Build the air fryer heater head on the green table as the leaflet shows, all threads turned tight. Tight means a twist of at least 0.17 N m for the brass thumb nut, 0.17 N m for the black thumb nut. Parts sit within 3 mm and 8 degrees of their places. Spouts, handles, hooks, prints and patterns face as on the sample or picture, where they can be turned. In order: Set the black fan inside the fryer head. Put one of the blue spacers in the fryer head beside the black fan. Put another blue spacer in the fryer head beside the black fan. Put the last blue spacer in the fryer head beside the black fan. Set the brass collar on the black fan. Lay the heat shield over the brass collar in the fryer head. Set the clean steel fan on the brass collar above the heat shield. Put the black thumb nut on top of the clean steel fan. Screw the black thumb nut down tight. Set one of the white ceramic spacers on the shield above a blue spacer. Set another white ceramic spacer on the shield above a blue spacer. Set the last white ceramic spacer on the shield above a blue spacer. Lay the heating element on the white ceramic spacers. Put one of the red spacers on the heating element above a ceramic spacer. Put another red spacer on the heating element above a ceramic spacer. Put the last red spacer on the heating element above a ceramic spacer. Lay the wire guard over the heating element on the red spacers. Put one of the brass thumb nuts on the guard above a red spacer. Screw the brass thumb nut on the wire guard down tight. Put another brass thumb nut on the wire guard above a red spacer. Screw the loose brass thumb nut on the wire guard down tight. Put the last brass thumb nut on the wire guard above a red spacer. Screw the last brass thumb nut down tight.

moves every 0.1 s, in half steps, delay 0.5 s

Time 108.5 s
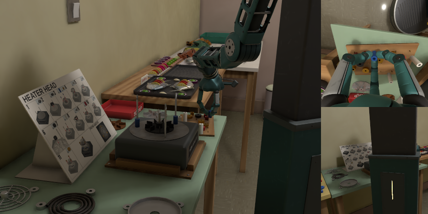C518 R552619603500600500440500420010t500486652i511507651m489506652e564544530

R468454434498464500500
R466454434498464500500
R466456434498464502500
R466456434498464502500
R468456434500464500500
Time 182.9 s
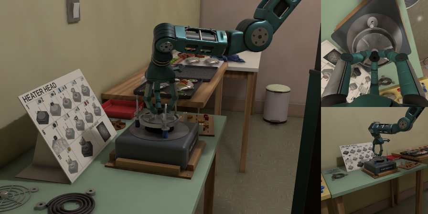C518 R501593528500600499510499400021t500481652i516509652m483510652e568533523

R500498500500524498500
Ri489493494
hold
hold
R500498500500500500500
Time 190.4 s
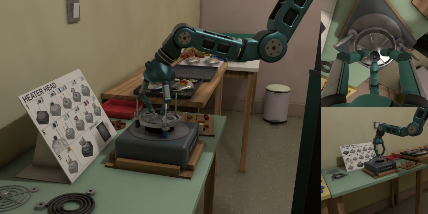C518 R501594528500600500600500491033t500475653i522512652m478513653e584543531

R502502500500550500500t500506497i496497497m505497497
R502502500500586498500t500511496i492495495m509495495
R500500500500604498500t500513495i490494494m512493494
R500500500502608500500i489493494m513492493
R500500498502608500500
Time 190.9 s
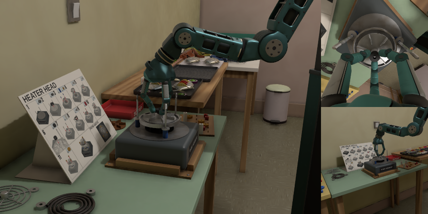C518 R501593528500600500599500485023t500480654i517510653m482510653e584543531

R500498498500608500500m512492494
R500498500500608500500
R500498500500608500500
R500498498500608500500
R498498498500608498500
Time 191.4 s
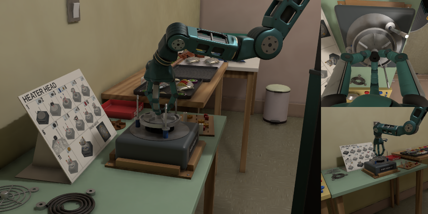C518 R501594528501600499565499424021t500481652i516509652m483510652e577540526

R498498500500608498500
R500498500500602500500
R500498500502564500500
R500498500500524500500
R500498500500504500500t500509496i490494495m510494495
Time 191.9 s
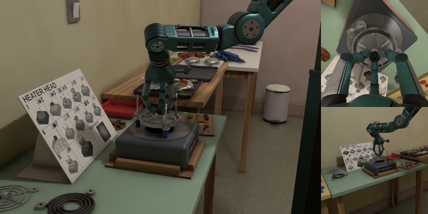C518 R501594528500600499472499404021t500481653i516509652m483510652e561528523

Rt500508497i492495496m508495496
Ri492495496
Rt500506498i494496497m506496497
R500500500500498500500t500502499i498499499m502499499
R500500500500494500500t500499500i501500500m499500500
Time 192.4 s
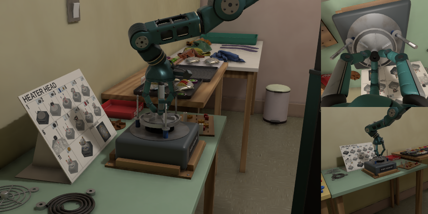C518 R501594528500600500418500443021t500481653i516510652m484509652e548513525

R500500500500484500500
R500500500498470500500t500498500i501501500m499501500
R500500500498440500500t500498500i502501500m498501500
R500500500500412500500t500495500i504502500m496503500
R502502500500398502500
R502500498500394502500t500497499
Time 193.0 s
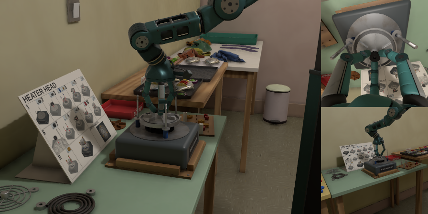C518 R501594528500600500419501442023t500480653i518510652m483510652e548513525

R502500500500394500500
R500500500500394500500
R500500502500394500500
R502500500500394502500
R502500502500394502500
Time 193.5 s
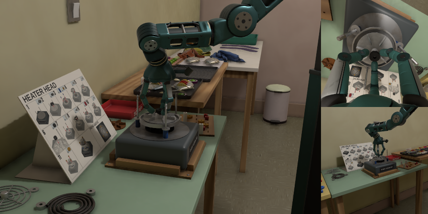C518 R501594528500600499466499406032t500475653i521512653m479512652e559526523

R502500500500394500500
R500500500500396500500
R500500502500402502500
R499500504500436502500
R498500502
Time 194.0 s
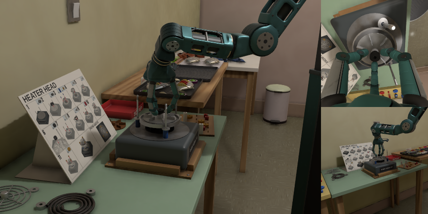C518 R501594528501600499558499418034t500474652i522513653m478513653e576539526

hold
hold
hold
R502500500500502500500t500502500i497498500m503499500
R502500500500504500500t500504500i495497500m504497500
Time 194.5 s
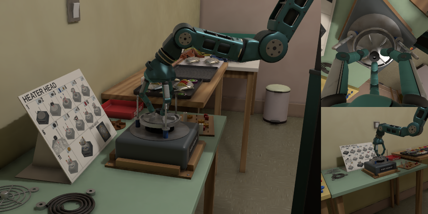C518 R501594528500600500599500489034t500474652i522513653m478513653e584544531

R500500500500506500500t500504500
R500500500500506500500t500504500i495497500m505497500
R500500500500508500500t500504500i495497500m505497500
R500500500500516500500t500504501i498499500m501500500
R500502500500550498500t500501499i497498498m503498498
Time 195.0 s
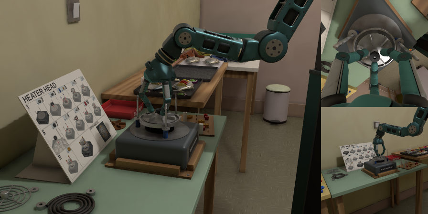C518 R501594528500600500600500490034t500474652i522513653m478513653e584544531

R502502500500584498500t500504498i492495496m508495496
R500502498500602500500t500508496i488493494m513493494
R500500498502608500500t500510495i487493493m514492493
R500500498502608500500t500509496
R498500500500608500500
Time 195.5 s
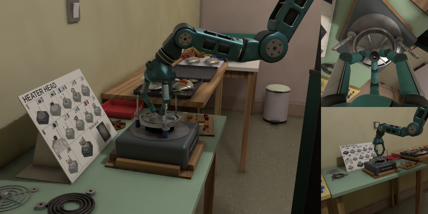C518 R501593528500600500598500482023t500480653i517510653m482510653e584543530

R498500500500606500500i488493494
R498498500500606500500
R498498500500608500500
R498500500500608500500
R498500500500606498500
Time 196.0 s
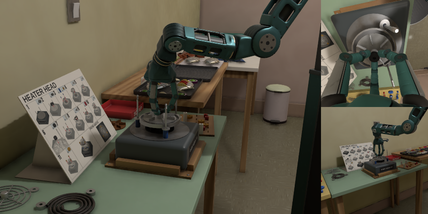C518 R501594528501600500549499413021t500480652i515509652m483510652e574538525

R498498500500600498500
R498498502500564500500
R500498502500526500500
hold
hold
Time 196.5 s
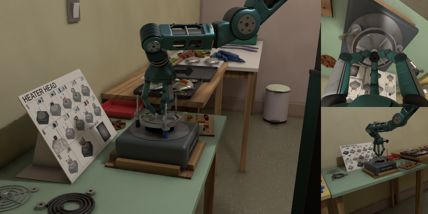C518 R501594528500600500455500411021t500480652i516509652m483510652e558524523

R498500500498496500500t500506497i490495495m509494495
R498500500498492500500t500502499i497498499m503498499
R498500500498484500500t500499500i501500500m499500500
R500500500500470502500t500499500i501501500m499501500
R498500498500440502500t500498500i501501500m498501500
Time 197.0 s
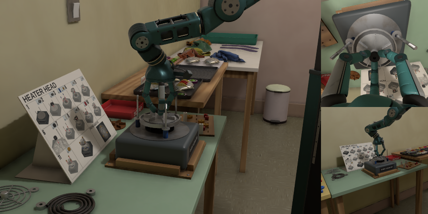C518 R501594528501600501418501442021t500481652i516509652m483510652e548513525

R500500498500412500500t500498500i502501500m498501500
R500500500500398500500t500496500i503502500m497502500
R502502500500396500500t500497500
R502502500500394500500t500499500
R502500500500394500500i502501500m498501500
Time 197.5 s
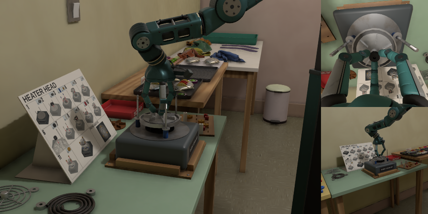C518 R501594528500600500426500433025t500479652i517510653m482510653e550516525

R502500502500396502500
R502500500500396502500t500499500
R502500500500396500500
R500500500500396500500
R500500502498396500500
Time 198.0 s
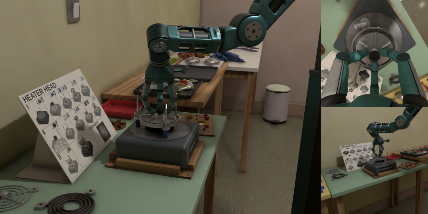C518 R501594528501600500505500400032t500475652i521512653m479512653e566532523

R500500502498402500500
R498500502500438502500
R498500502500476502500
hold
hold
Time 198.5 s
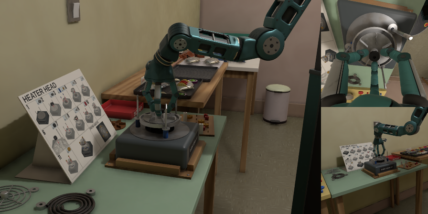C518 R501594528501600500584499446034t500475652i522513653m478513653e581542528

R502500500500504500500t500502501i496498500m503498500
Rt500504501i494497500m505497500
R502500500500506500500t500505500
R500500500500506500500t500506500i494497500m505497500
R500500500500508500500t500506500i498499499m505497500
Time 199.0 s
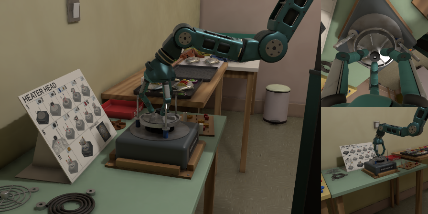C518 R501594528500600500600500491034t500474652i522513653m478513653e584544531

R500500500500516500500t500501500i497498499m501499500
R502502498500550498500t500504498i493496496m506497497
R502502498500586498500t500507496i488493494m510494494
R500500498502604500500t500508496
R500500498502608500500t500509496i488493494m510494495
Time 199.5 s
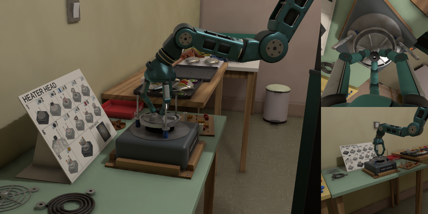C518 R501594528500600500599500487024t500479653i517510653m482510653e584544531

R500500498502608500500t500509496i487493494m512493494
R500500498500610500500t500510495i487492493
R498498500500610500500
R498498500500608498500
R498498498500608498500t500509496
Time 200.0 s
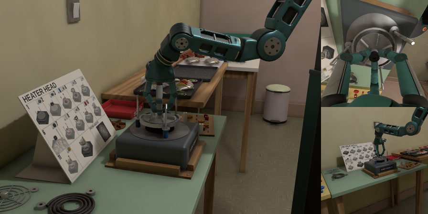C518 R501594528500600499578499438021t500480653i516509653m483510652e580541527

R498498498500610498500
R498498500500608498500
R498498500500600498500
R500498500500566498500
hold
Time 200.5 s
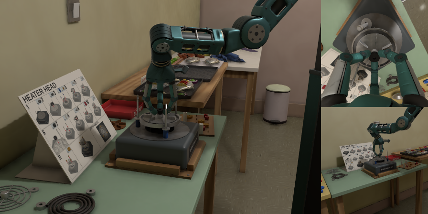C518 R501594528500600499492499400021t500481652i516509653m484509652e565531523

Rt500508497i489494495m511494495
R500498502500500500500t500506498i491495496m509495496
Rt500505498i493496497m507496497
R500498500500498500500t500502499i497498499m502499499
R500500500500494500500t500500499i500500499m499500500
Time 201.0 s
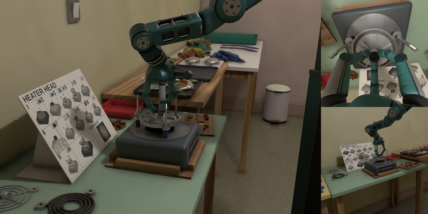C518 R501594528500600500419500441021t500481652i516509653m484510652e548513525

R500500500500484500500t500499500i501500500
R500500500500470500500t500498500i501501500m499501500
R500500500500440500500t500498500i502501500m498501500
R500500500498412500500t500496500i505503500m496502500
R502500500500398500500i504503499
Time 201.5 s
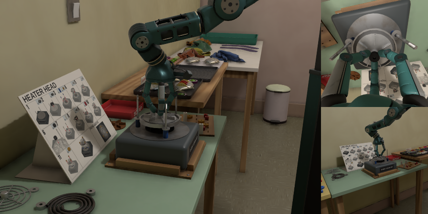C518 R501594528500600500418500443022t500480652i516509653m483510653e548513525

R502500500500396500500
R502500500500394500500
R502500500500394500500
R502500500500394502500
R500502500500394502500
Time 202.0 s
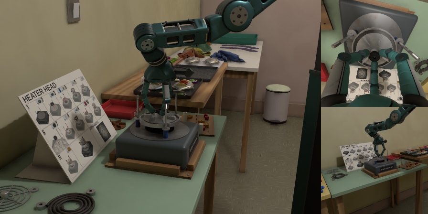C518 R501594528500600499449499414028t500477652i519511653m481511653e556522523

R500500502500396500500
R502500500500394500500
R502500500500394500500
R500500502500402502500
R498500502498438502500
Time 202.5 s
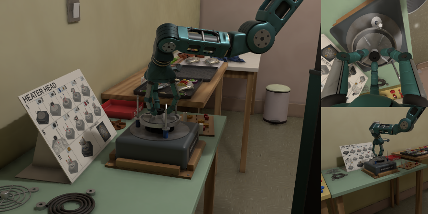C518 R501594528501600499541499409034t500474653i522513652m478512653e573537525

R498500502498476502500
R500500500500496500500
hold
Rt500503500i498499500m503498500
R502500500500502500500t500505500i496498500m505497500
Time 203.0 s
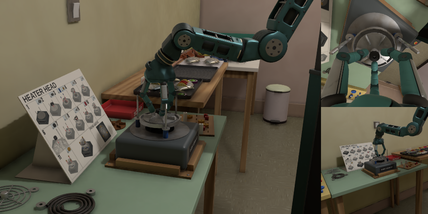C518 R501594528501600500598499480034t500474653i523513652m478512653e583543530

R500500502500504500500t500505500
R500502502500506500500t500505500i496498500m505497500
R500500500500506500500t500505500i496498500m505497500
R500500500500508500500t500501500i496498500m501499499
R500502500500516498500t500502499i499500500m503498499
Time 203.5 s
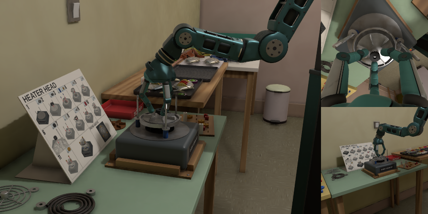C518 R501594528500600500600500490034t500475652i522513652m479512653e584544531

R502502500500550498500t500506497i495497497m508496496
R502502500500586498500t500509496i491495495m512493494
R500500500502604500500
R500500498502606500500t500510496i491495496m512493494
R500500498502606500500t500510496i490494495m513492493
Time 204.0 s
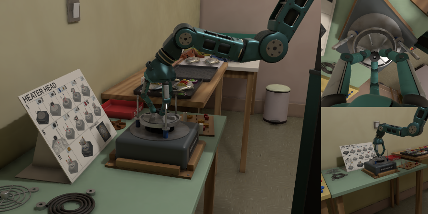C518 R501594528500600500599500485023t500480653i518510653m483510654e584544531

R500500500500608500500t500511496m514492493
R500500498500608500500
R500500498500608500500
R500500498500606498500i489494495
R498500498500606498500
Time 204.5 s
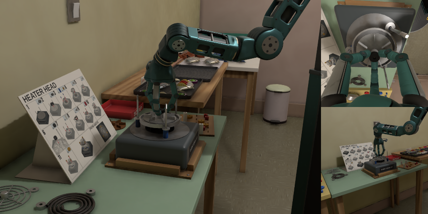C518 R501594528501600500565499424021t500481652i517510652m484509653e577540526

R498500500500606498500
R500498500500600500500
R500498500500564500500
R500498500500524500500
R500498500500504500500t500509496i491495496m512492494
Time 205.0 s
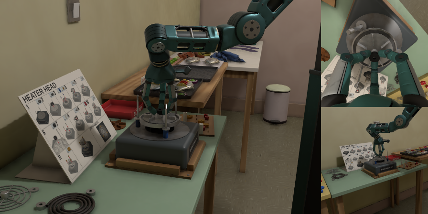C518 R501594528500600499473499404021t500481653i517510652m484509653e561528523

Rt500507496i493496496m510493495
Rm510493495
Rt500507497m510493495
Ri493496497m510493495
hold
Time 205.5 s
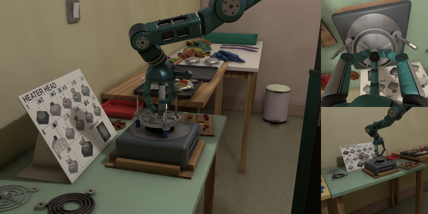C518 R501594528500600500419500441021t500481653i517510652m484509653e549514525

R498498498
hold
hold
hold
R500498500500498500500t500504499i496498499m505496498
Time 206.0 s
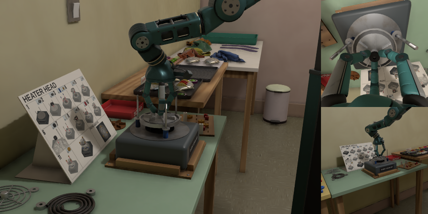C518 R501594528500600500419500442022t500481652i517510652m484509653e548514525

R500498500500494500500t500501500i499500500m500500501
R500498500500484500500t500499500i501500500m499501500
R500500500500470500500t500498499i501501499m499501499
R498500500500440500500t500498499i502501499m498501499
R500500500500412500500t500498500i503501500m498501500
R502500498500398500500t500496500i504502500m495503500
